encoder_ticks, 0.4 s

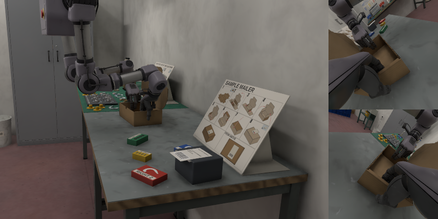R joints -1 -9 104 29 -99 -85, 369 -116 48, 3 1 -100, 0 100 1, 32, tips 15 23 124, 23 70 125, 5 70 125, -11 40 65, -27 37 59. L joints 0 -8 102 31 -99 -86, 377 120 47, 3 -3 -100, 1 100 -3, 32, tips 15 -23 124, 22 -69 126, 5 -70 125, -11 -39 61, -27 -38 59. Torso joints 582. Base. Camera -215 -1432 420, 45 86 -23, 89 -46 3
2033,1941,3227,2375,916,1078,32,15,23,124,23,70,125,5,70,125,-11,40,65,-27,37,59,2049,1958,3208,2402,917,1074,32,15,-23,124,22,-69,126,5,-70,125,-11,-39,61,-27,-38,59,582,0,0,2048

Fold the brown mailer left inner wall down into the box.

2034,1946,3209,2378,916,1082,32,15,23,124,23,70,125,5,70,125,-11,40,71,-27,37,59,2051,1958,3185,2398,919,1077,31,15,-24,124,23,-69,126,5,-70,125,-11,-41,74,-27,-38,59,580,0,0,2048
